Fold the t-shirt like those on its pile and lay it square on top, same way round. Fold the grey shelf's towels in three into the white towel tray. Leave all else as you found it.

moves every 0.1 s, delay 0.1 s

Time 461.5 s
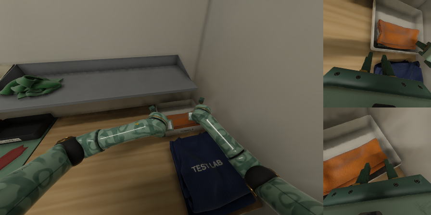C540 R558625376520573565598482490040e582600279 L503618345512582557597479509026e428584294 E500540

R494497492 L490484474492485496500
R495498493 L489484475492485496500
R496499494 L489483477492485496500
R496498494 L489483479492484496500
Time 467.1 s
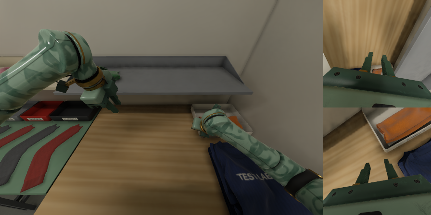C540 R552612341508584553595509471040e604592275 L458567330514595529502470595026e392547289 E500540

R500492492491507513500 L478486509499491495500
R500491492491507513500 L478487510499491496500
R501491492491507513500 L478487511499491496500
R502491492491508513500 L478487512498491496500
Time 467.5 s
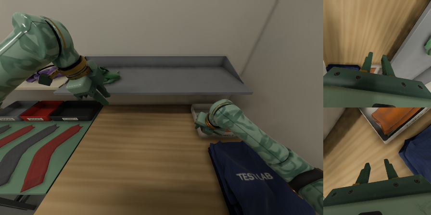C540 R552609338496591542589522460040e606589275 L449561335516594529488472595026e387544285 E500540

R501491493491508513500 L478488512498491496500e495498495
R501490494492507513500 L479489512499491496500
R501491494492507513500e507496496 L480490512499491496500
R501491493491507513500e506496496 L480490513499491496500
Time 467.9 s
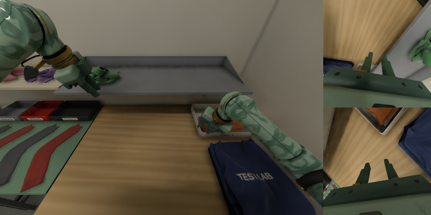C540 R552605335482593531578533447040e610586275 L439556340518594529473476593026e384542282 E500540

R500491493491507513500 L481491513499491496500
R500490494492507513500 L482493512499492496500
R501490494491507513500 L482494512499492496500
R500491494491507513500 L483495512499491496500
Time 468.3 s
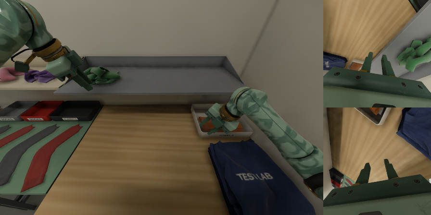C540 R552601332467592522565539434040e613584273 L431553345521593530460480590026e383541281 E500540

R500491494492507513500 L484497512499491496500
R500491494491506513500 L485499512499493496500
R499490493489505512500 L486499511499495497500
R499491493488505511500 L486500511499496497500
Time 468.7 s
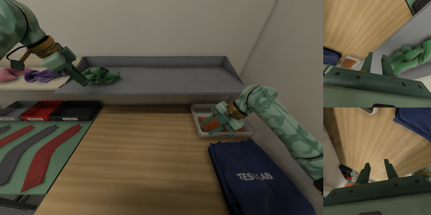C540 R552597330451586513550540423040e616583270 L424552351523592530449485585026e383541281 E500540

R499491493488505511500 L486500511500496497500
R500491493488505512500 L487500511500496497500
R500490493488505512500e503500496 L487500511500496497500
R499490494488505511500 L488501511500496497500
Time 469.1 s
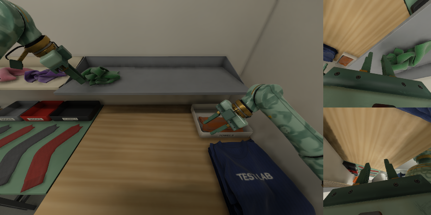C540 R552593327438578502537533413040e619581269 L418552356525592531444488582026e384541282 E500540

R499491495488505511500 L488502511500496497500
R499491494488505511500 L488502512499496497500
R499490494488505512500 L489502511499496497500
R500490494488505512500 L490503511500497497500
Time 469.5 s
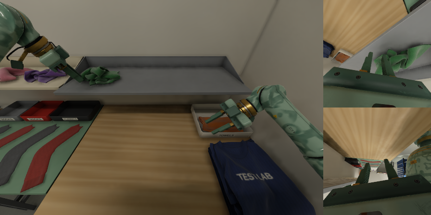C540 R552589325426567495526521406040e620580267 L413553361528591531438492578026e385541283 E500540

R500491495488505512500 L490504511500497498500
R499490495489505511500 L490505511500496498500
R499490495489504511500 L491505511500496497500
R499492496490504509500 L493506510500497497500
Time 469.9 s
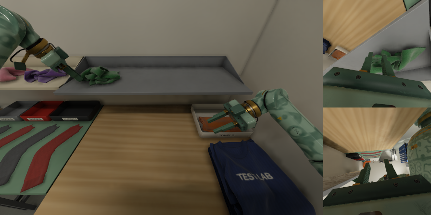C540 R552585323415551490516508402040e622581264 L409555366530590532434495575026e387542285 E500540

R500494497493503507500 L495505507500497498500
R500497498496502504500
L499500501
hold
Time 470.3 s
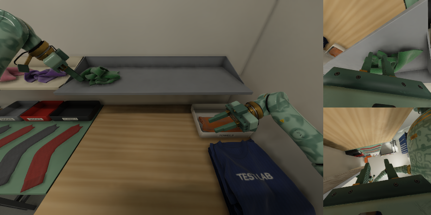C540 R551583322410543489512500401040e622581262 L407557368531589533432497573026e388542287 E500540

hold
L502502502499500502496
L504505506499500504500
L506508510499499506500
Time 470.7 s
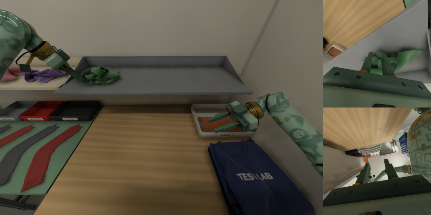C540 R551583322410543489512500401040e623581262 L407557369530590532432496573022e389542287 E500540

L506510512498499507500
L506510513498499507500
L506510512498499507500
L505508509499500506500
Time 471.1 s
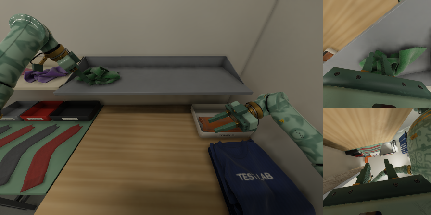C540 R551583322410543489512500401040e622581262 L410562375521593530432492573022e395541292 E500540

L504505507500500505500
hold
hold
hold
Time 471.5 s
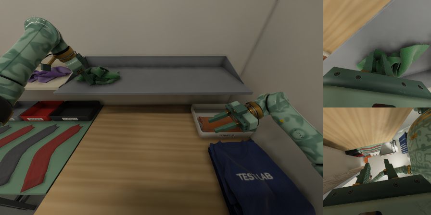C540 R551583322410543489512500401040e622581262 L411564377515594529432488573022e399541295 E500540

hold
L500503500
L500505500
L500506501
L501505501
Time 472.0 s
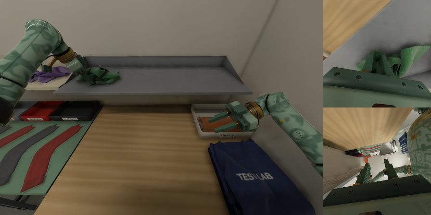C540 R551583322410543489512500401040e622581262 L411565377515594530432488572022e399542295 E500540

L501505500
L501505500
L500503500
hold
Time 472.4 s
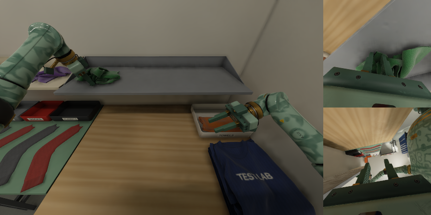C540 R551583322410543489512500401040e622581262 L411567378515594530432488573022e399543295 E500540

hold
L500502500499500500490
L500502500499500500490
L500502500500500500493
L500502500500500500494
